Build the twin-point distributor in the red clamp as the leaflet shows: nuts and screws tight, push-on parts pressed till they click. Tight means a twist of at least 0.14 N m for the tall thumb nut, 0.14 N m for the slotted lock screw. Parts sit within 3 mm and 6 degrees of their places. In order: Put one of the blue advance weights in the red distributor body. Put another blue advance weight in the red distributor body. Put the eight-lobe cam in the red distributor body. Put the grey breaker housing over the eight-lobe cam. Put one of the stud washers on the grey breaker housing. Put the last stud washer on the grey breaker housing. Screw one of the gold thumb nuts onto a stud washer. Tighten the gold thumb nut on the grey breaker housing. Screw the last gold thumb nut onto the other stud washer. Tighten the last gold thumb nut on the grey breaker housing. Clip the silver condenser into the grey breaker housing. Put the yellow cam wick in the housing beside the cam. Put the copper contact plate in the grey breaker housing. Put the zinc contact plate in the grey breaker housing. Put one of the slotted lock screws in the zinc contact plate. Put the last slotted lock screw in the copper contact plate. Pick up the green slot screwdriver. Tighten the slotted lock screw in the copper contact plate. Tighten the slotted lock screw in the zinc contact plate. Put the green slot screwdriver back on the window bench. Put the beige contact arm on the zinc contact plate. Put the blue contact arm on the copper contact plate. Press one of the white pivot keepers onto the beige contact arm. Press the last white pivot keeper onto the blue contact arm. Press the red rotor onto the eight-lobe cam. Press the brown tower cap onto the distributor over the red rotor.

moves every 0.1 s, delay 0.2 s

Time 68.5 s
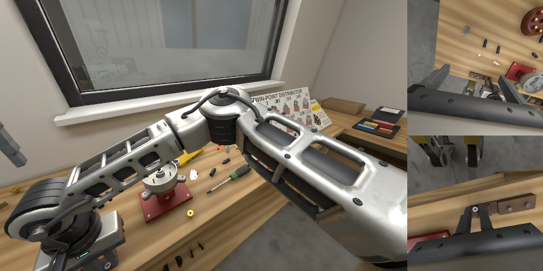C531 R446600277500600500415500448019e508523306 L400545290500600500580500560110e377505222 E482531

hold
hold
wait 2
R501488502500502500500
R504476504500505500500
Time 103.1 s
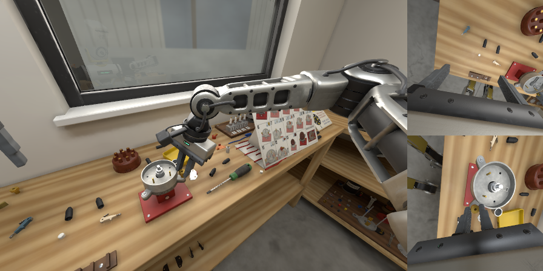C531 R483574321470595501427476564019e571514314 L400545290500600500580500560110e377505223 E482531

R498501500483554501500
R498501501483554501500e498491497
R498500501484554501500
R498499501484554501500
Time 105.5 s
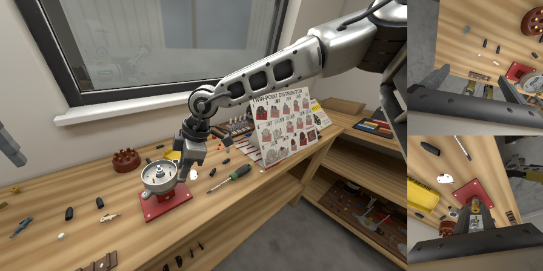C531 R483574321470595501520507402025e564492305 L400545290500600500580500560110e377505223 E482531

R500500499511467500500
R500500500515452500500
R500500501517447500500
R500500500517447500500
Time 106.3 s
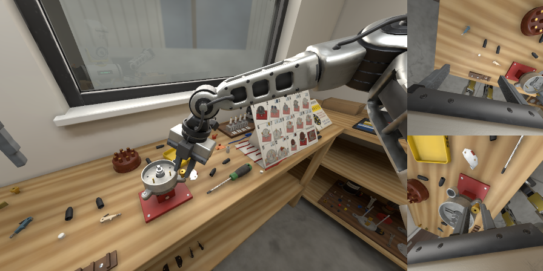C531 R483574320470595501591529469025e568501310 L400545290500600500580500560110e377505223 E482531

R500500500517446500500
R500500500518446500500e502509503
R500501500518447500500
R500500500517447499500
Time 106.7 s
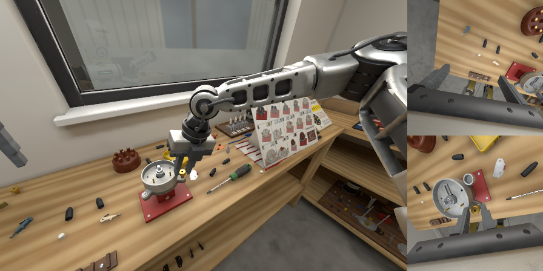C531 R483574320469595501583526549025e570506312 L400545290500600500580500560110e377505222 E482531

R500500500517446499500
R500500500517446499500e501509503
R500500500517446500500
R500500500517447500500e500507502
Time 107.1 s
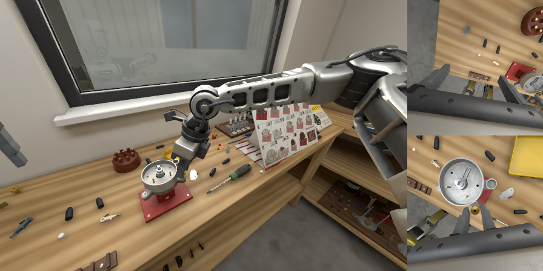C531 R483574321470595501522506597025e571510313 L400545290500600500580500560110e377505222 E482531

R500500500517447499500
R500500500517446499500
R500500500517446500500e501505501
R500500500517446500500
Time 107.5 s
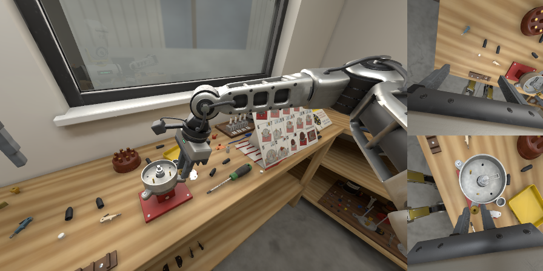C531 R483574320470595501448482583025e571513314 L400545290500600500580500560110e377505222 E482531

R500500500517446499500
R500500500517447499500
R500500500517447500500
R500500500517446500500e501505501
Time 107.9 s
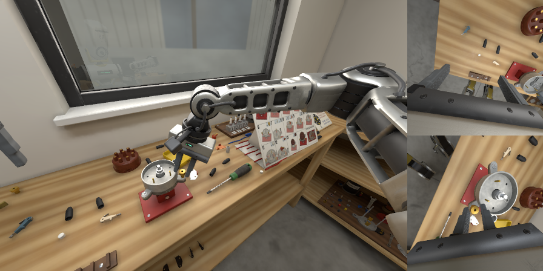C531 R483574320470595501406470515025e572516315 L400545290500600500580500560110e377505223 E482531

R500500500517446499500
R499500500514458499500
R500501500507479500500
hold
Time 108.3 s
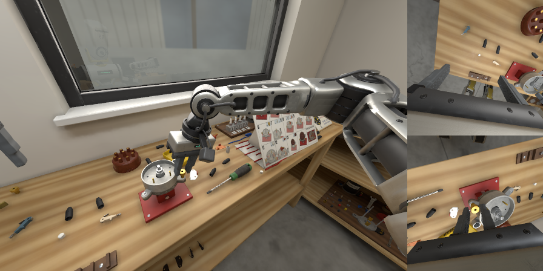C531 R483573321470595501425477438025e572519315 L400545290500600500580500560110e377505223 E482531

hold
R500500500500500500491
hold
R500500500
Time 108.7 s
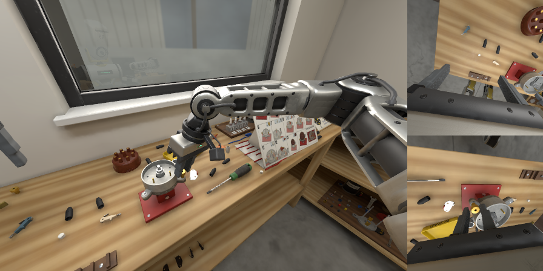C531 R483574321469595501438481424025e572520316 L400545290500600500580500560110e377505222 E482531

hold
R500500500496512500496
R500500500489533500500e499494499
R500500500484548501500
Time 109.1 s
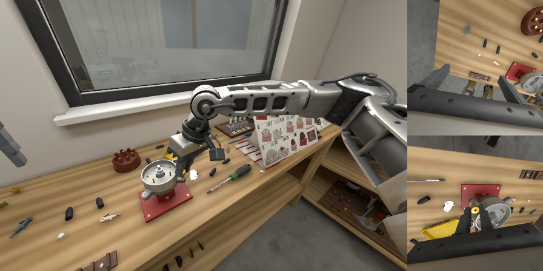C531 R483574321469595501437481425019e572520316 L400545290500600500580500560110e377505223 E482531

R500500500483553501500
R499500499483553501500
R499500499483553501500e499492498
R499500499482554501500
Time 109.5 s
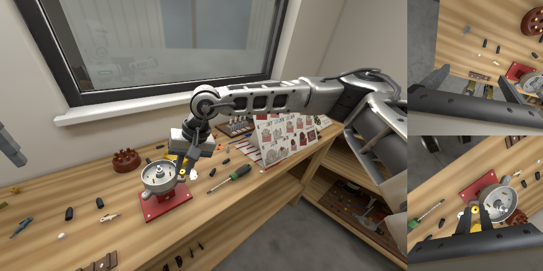C531 R483574321470595502405470487020e572518315 L400545290500600500580500560110e377505222 E482531

R498500499482554502500
R498500499483554502500
R498500500483554501500e499492498
R498500500483554501500
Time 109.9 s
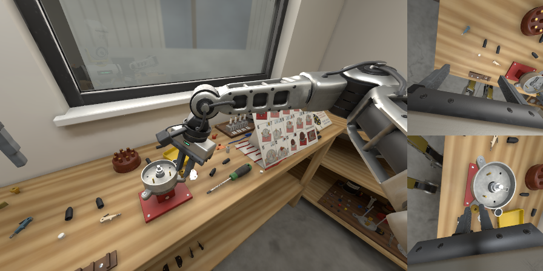C531 R483574321470595501427476564019e571515314 L400545290500600500580500560110e377505223 E482531

R498501500483554501500
R498501500483553501500e498491497
R498500501483553501500
R498500501483554501500
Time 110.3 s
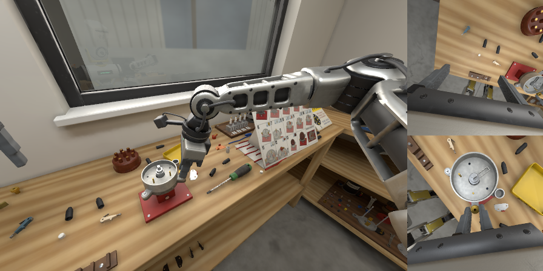C531 R483574320470595501495498600018e571512314 L400545290500600500580500560110e377505223 E482531

R499499501483554501500
R499500501483554501500e497488496
R499500501483554501500
R499500500483554501500
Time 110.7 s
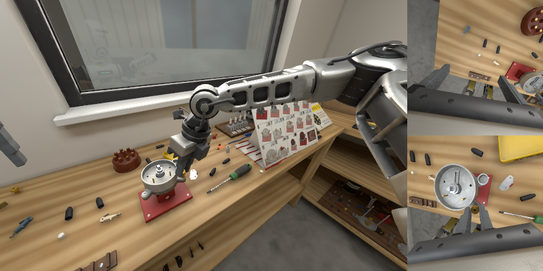C531 R483573320470595501566520572019e570508312 L400545290500600500580500560110e377505223 E482531

R499501500483554501500
R499501500483554501500
R499501500483554501500e495486494
R498501500483554501500
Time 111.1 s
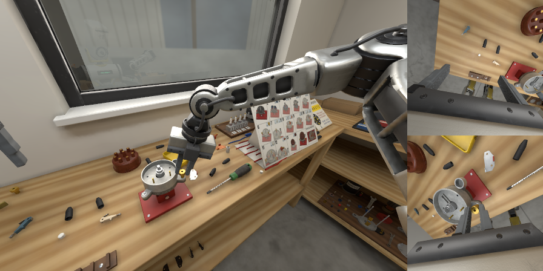C531 R483573321470595501595530498019e569503311 L400545290500600500580500560110e377505223 E482531

R498500500483553501500
R498500500483553501500
R498500500483554501500
R498501500486542501500
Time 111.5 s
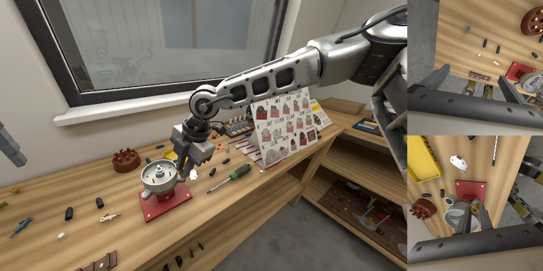C531 R483573321470595501563521425019e567498308 L400545290500600500580500560110e377505223 E482531

R498501500493521501500
hold
hold
R498500501500500500510
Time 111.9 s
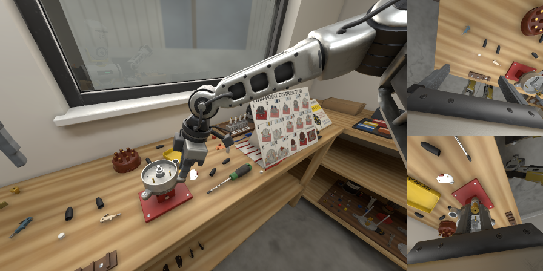C531 R483574320470595501520507402018e565494306 L400545290500600500580500560110e377505223 E482531

R498500501500500500507
hold
hold
R501500500502496501500
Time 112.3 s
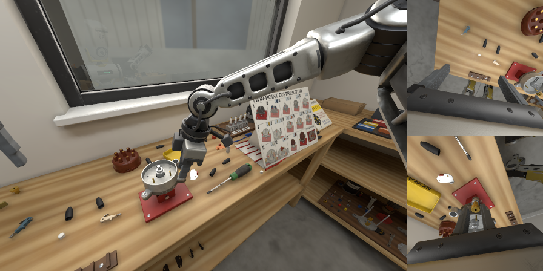C531 R483574321470595501520507402025e565493306 L400545290500600500580500560110e378505222 E482531

R501500499507478500500
R500500499513458499500e505509505
R500500500516449499500
R500500501517447500500
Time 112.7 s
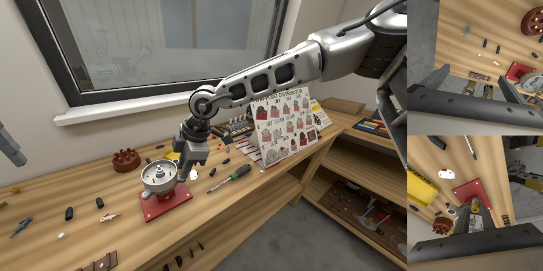C531 R483573320470595501540514410025e566495306 L400545290500600500580500560110e377505223 E482531

R500500501517447500500
R500501500517447500500
R500500500517447499500e503510505
R500500500517447499500
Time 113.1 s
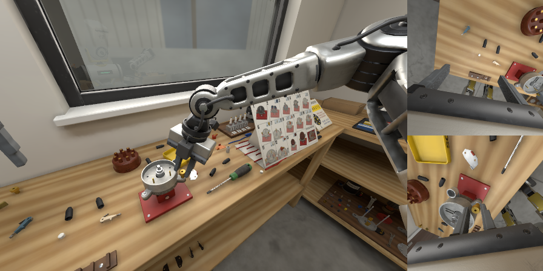C531 R483573321469595501590529469025e568500309 L400545290500600500580500560110e377505222 E482531

R500500500517447500500
R500501500517446500500
R500500500517446500500e502509503
R500500500517447499500
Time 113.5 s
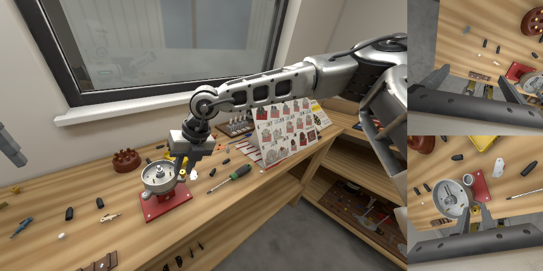C531 R483574321469595501584527548025e570506312 L400545290500600500580500560110e377505222 E482531

R500500500517447499500
R500500500517447500500
R500500500517447500500e502508502
R500500500517447500500
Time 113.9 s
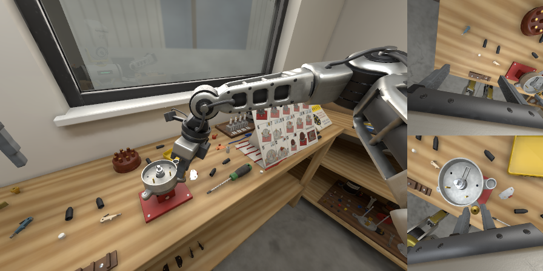C531 R483574321470595501524507597025e570510313 L400545290501600500580500560110e377505222 E482531

R499500499517446499500
R500500500517447499500e500506502
R500500500517447499500
R500500500517447500500
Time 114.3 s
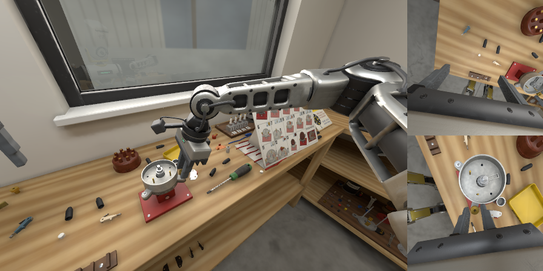C531 R483574320470595501449483584025e571513314 L400545290500600500580500560110e377505222 E482531

R500500500517446500500
R500500500517446499500e502504501
R500500500517447499500
R500500500517447499500
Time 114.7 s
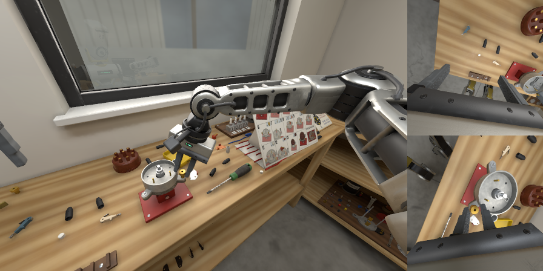C531 R483574320469595501407470518025e572517315 L400545290500600500580500560110e377505222 E482531

R500501500517447499500
R500500500517447500500e500505501
R500500500517447500500
R500500500516450499500
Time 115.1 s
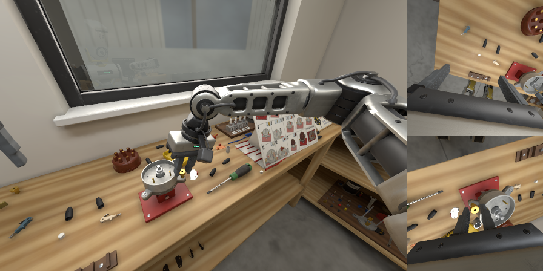C531 R483574320470595501423476441025e572519315 L400545290500600500580500560110e377505222 E482531

R500500500510468499500
R500500500504488500500
R500500500
R500500500500500500491
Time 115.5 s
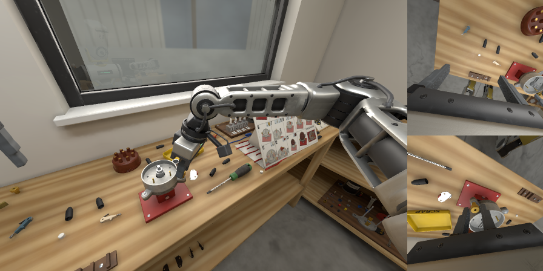C531 R483574320470595501468491406025e572521316 L400545290500600500580500560110e377505222 E482531

hold
hold
hold
R500500500499503500500
R500500500494519500500e500495499
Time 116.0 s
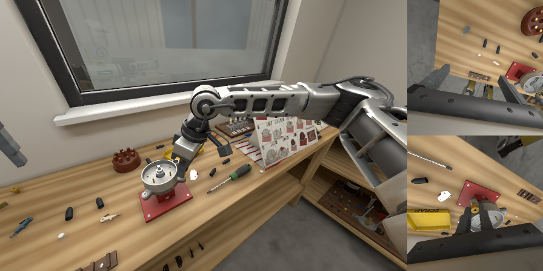C531 R483574320469595501468491406019e572521316 L400545290500600500580500560110e377505223 E482531

R500500500488536500500
R500500500485545501497
R500500500485547501500
R500501500485547501500e500492498
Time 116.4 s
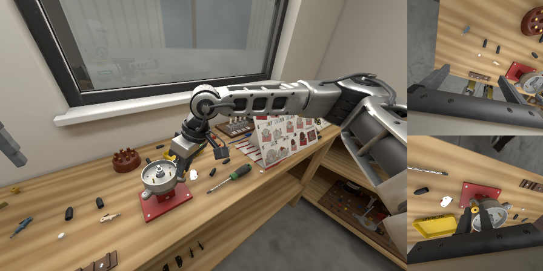C531 R483574321470595501445484418019e572520316 L400545290500600500580500560110e377505223 E482531

R499501500485547501500
R499501499484547501500
R499501499484546501500
R499501499485546501500
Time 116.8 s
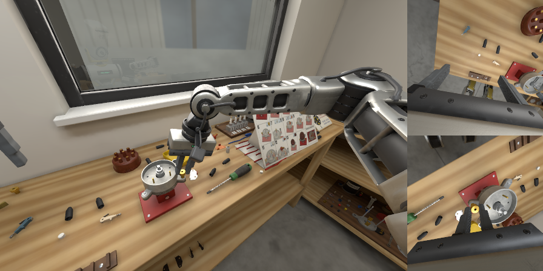C531 R483573321470595502407471477019e572517315 L400545290500600500580500560110e377505223 E482531

R498501498485547501500e499495499
R498501498485547501500
R498501499486544501500
R497501499491528501500
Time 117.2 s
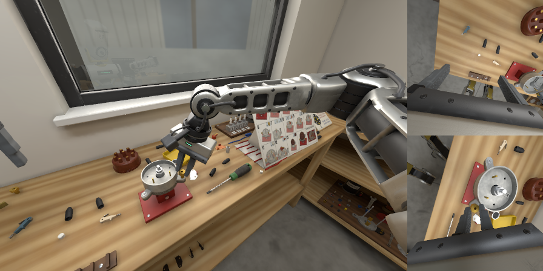C531 R483574321470595502416473546019e571515315 L400545290500600500580500560110e377505222 E482531

hold
R498500500499501501500
hold
hold
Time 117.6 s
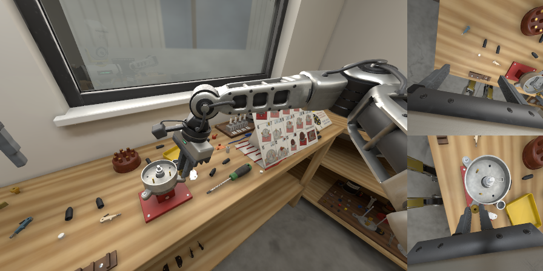C531 R483574321470596501443481580019e571514314 L400545290500600500580500560110e377505223 E482531

R498500500500500501491
R498500500501500501491e499497499
R498500500501499501491
hold
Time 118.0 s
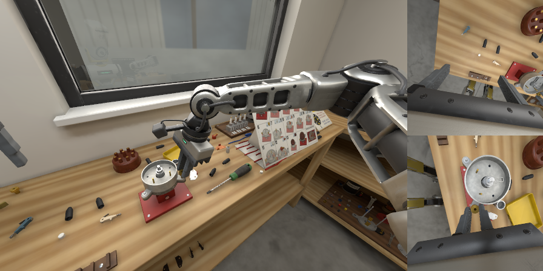C531 R483574320470595501443482580019e571514314 L400545290500600500580500560110e377505223 E482531

R498500500499502501500
R498500500495516501500
R498501500490532501500
R498501500488540501500
